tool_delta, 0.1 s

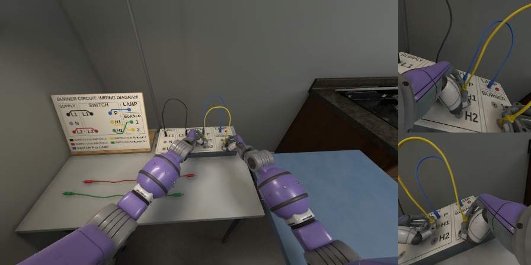R 116 514 449, -71 61 36, 44 -2 90, 0, tips 20 37 104, 18 58 108, 7 45 63, -10 43 56. L 32 515 489, 72 61 34, 42 1 -91, 0, tips 19 -36 105, 19 -57 109, 7 -45 62, -10 -43 56. Base. Head -3 44. Camera 570, 0 69 72, 100 0 0

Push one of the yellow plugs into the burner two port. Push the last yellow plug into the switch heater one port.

R489496505501499501501t500516491i504482487m500499500r500500500 L490503505500498498499t501483491i503519487m500500500r500500500 B500500500 E500500
